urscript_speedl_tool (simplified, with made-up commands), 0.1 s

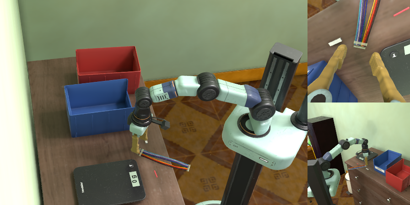R 54 1384 1142, 0 100 0, -42 0 -91, 50. Camera 2385, 5 72 69, 100 -7 0

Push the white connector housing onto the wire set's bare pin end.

speedl(in_tool([-0.005, -0.034, -0.004, 0.03, 0.01, 1.52]), a=5)
rq_move(154)
